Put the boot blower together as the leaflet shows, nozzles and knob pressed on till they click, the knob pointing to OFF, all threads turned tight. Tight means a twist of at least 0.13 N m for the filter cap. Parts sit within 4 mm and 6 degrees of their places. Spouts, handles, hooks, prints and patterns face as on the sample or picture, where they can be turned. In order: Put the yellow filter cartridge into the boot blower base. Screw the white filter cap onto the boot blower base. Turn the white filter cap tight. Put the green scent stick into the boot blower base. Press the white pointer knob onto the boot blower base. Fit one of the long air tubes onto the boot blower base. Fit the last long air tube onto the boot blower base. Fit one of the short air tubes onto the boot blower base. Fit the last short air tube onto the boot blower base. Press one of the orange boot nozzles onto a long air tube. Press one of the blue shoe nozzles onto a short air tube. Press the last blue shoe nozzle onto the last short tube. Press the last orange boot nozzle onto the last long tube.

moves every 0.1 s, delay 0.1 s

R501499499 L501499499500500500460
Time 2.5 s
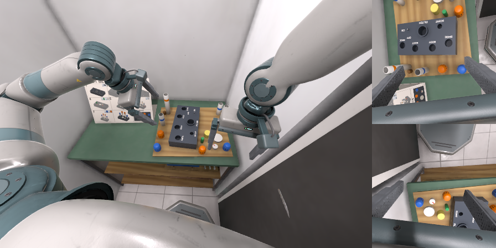C552 R535599296500600500404500526128e558455264 L464598347532590529501530405128e364566322

L504498499499499499460
L510498500498498497460
L519504502497497496475
L527514505496497495500
L536525507495497495500
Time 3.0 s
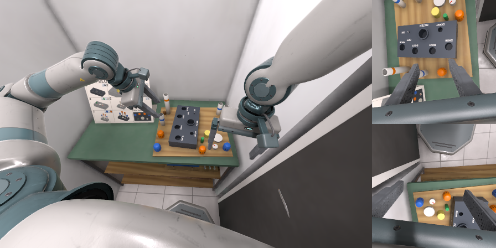C552 R535599296500600500404500526128e558455265 L468598348535590527504528404063e365567323

L542534509495497495500
L547539509496497494500
L550542510496496494500
L551543510496496494500
L552544510496496494500
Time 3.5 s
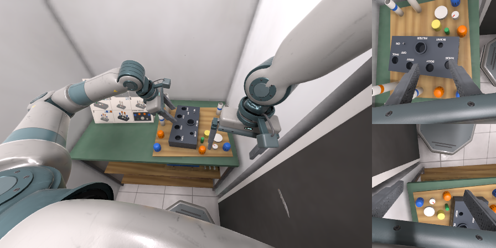C552 R535599296500600500404500526128e558455264 L486613352540589523510520403063e377580330

L552544511497496494500
L552544511496496494500
L551543511496497495500
L551543511496497495500e538533503
L551543511497497494500e538531501
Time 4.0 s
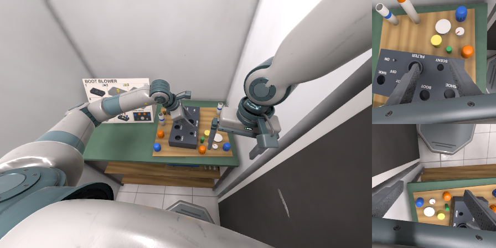C552 R535599296500600500404500526128e558455264 L507632357546587519517512402063e393596334

L551544511497496494500
L549541511497496494500
L545539510496496494500
L537534508496496494500
L527531505496496494500
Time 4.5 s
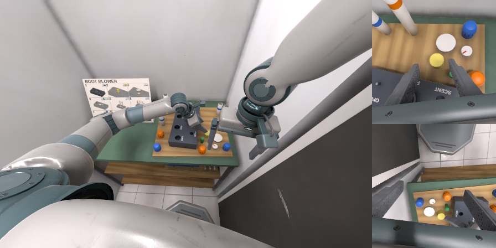C552 R535599296500600500404500526128e557455264 L527650361552584516522505403063e409608334

R500500498 L517522503
L508513501499498497500
hold
hold
L500499500500500500500
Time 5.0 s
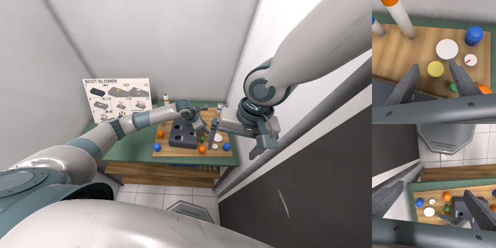C552 R535599296500600500404500526128e557455264 L532657362555582515526500403063e414615331

hold
hold
L505514499
L510527499
L510530499
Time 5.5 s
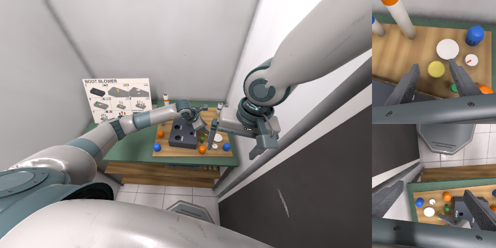C552 R535599296500600500404500526128e557455264 L533659363555582515525500403063e414615331

L508519500500500500500
L504509499
hold
hold
hold
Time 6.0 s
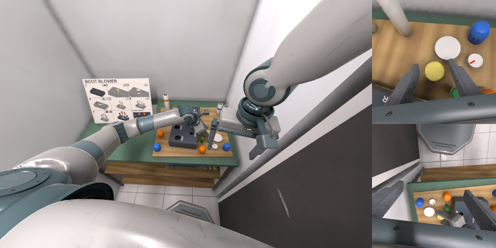C552 R535599296500600500404500526128e557455264 L535666363555582514525500403063e417618329

L500498499500500500475
hold
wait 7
L501498498
hold
hold
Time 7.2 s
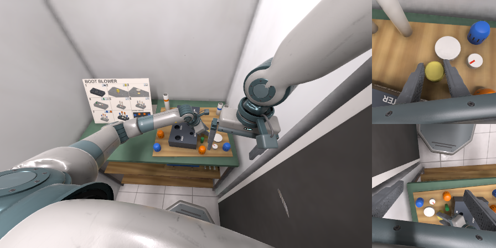C552 R535599296500600500404500526128e557455264 L535666363555582514525500403041e417618329

hold
L500490500
L500480500
L498466501
L495458502
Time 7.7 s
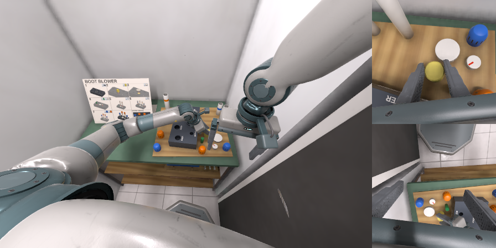C552 R535599296500600500404500526128e557455264 L535662363555582514526500403041e417617330

L482454510
L468455517
L455458525
L449461528
L447464529
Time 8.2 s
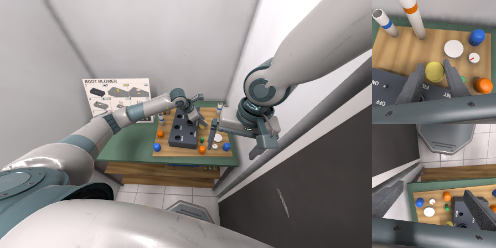C552 R534599296500600500404500526128e557455264 L524645369555582515526500403041e409608334

L450471527
L463492520
L478515512
L491528504
L497528501
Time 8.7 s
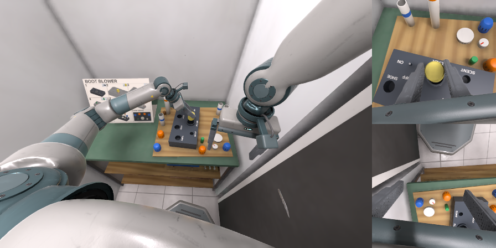C552 R535599296500600500404500526128e558455264 L508640379556582514525499403041e396600333

L500518500
hold
hold
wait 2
L501499498501500499500
L501499497501500498500
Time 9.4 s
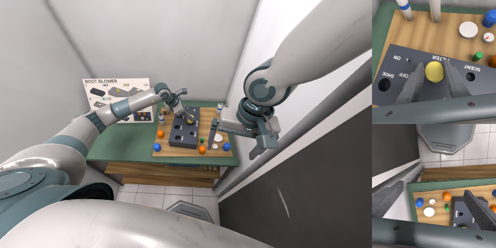C552 R535599296500600500404500526128e558455264 L508646379555582514525500403041e396603331

L501501497501500498500
L501503497
L501505498
L501506499
L501507499
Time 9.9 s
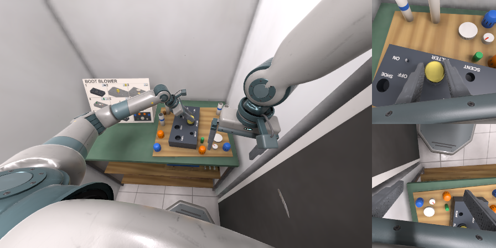C552 R535599296500600500404500526128e558455264 L508647378557581515525500403041e395604330

L500507499
L500506499
L500506499
L501506499
L501506498
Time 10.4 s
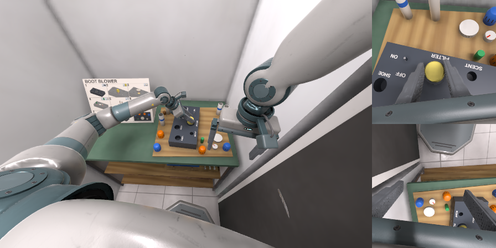C552 R535599296500600500404500526128e558455264 L508651379557581515525500403041e395606329

L501506498
L500506499
L500507499
hold
hold
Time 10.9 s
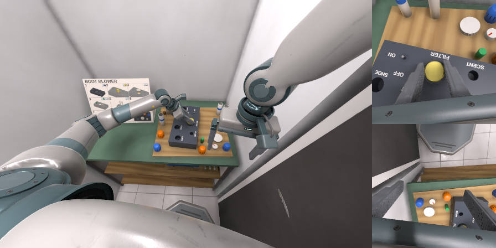C552 R535599296500600500404500526128e558455264 L508654379557581515525500403041e395607328

L501500499
hold
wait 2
L500499499501500500513
hold
hold
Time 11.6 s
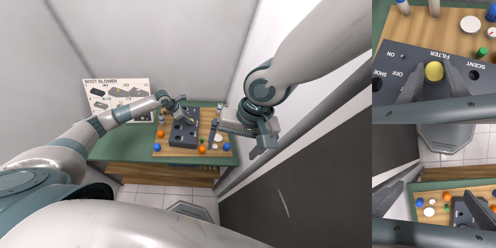C552 R535599296500600500404500526128e558455264 L508655379557581515525500403053e395607328

L501498499500500500500
hold
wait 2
L498491498
L495481497499498500500
L494469497492491503500
